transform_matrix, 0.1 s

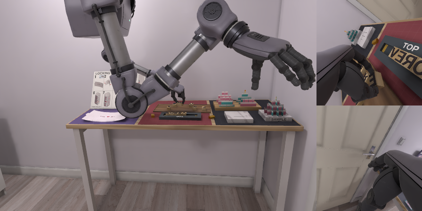R 464 -353 354, 32 -3 -95, 60 -76 23, 96, tips 15 -12 123, 26 105 124, 5 106 125, -16 106 122, -40 102 103. L 324 476 81, 23 25 -94, -88 47 -9, 18, tips 15 -23 124, 22 -66 125, 5 -45 63, -12 -43 55, -28 -40 51. Base. Camera 178 -827 462, 0 96 -29, 100 -2 -6
right matrix: 0.729 0.604 0.324 0.464 0.645 -0.764 -0.026 -0.353 0.232 0.228 -0.946 0.354; gripper: 0.096; thumb: 0.015 -0.012 0.123; index: 0.026 0.105 0.124; middle: 0.005 0.106 0.125; ring: -0.016 0.106 0.122; little: -0.040 0.102 0.103
left matrix: -0.421 -0.879 0.227 0.324 -0.847 0.470 0.250 0.476 -0.326 -0.087 -0.941 0.081; gripper: 0.018; thumb: 0.015 -0.023 0.124; index: 0.022 -0.066 0.125; middle: 0.005 -0.045 0.063; ring: -0.012 -0.043 0.055; little: -0.028 -0.040 0.051
base: 0.000 0.000 0.000

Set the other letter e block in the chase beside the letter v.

right matrix: 0.729 0.603 0.324 0.464 0.644 -0.764 -0.026 -0.353 0.232 0.227 -0.946 0.354
left matrix: -0.639 -0.715 0.283 0.334 -0.700 0.693 0.171 0.454 -0.318 -0.089 -0.944 0.080; gripper: 0.002; thumb: 0.018 -0.041 0.120; index: 0.021 -0.050 0.120; little: -0.027 -0.040 0.051
